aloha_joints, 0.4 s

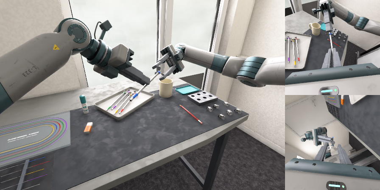R joints 60 39 -45 64 -39 101 -139, 620 -206 224, -39 91 -15, -45 -32 -83, 44. L joints 70 24 -62 103 -87 63 10, 584 -108 220, -3 -79 -61, -87 -29 41, 7. Torso joints 689. Camera 197 164 409, 74 -49 -46, -57 -82 -3
[1.224, 0.411, -1.078, 1.790, -1.516, 1.108, 0.173, 0.05, 1.042, 0.675, -0.792, 1.114, -0.678, 1.766, -2.430, 0.34, 0.689]

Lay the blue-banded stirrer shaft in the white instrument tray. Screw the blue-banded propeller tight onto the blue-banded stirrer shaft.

[1.225, 0.411, -1.078, 1.790, -1.518, 1.107, 0.175, 0.00, 1.136, 0.731, -1.029, 1.112, -0.528, 1.698, -1.491, 0.29, 0.689]
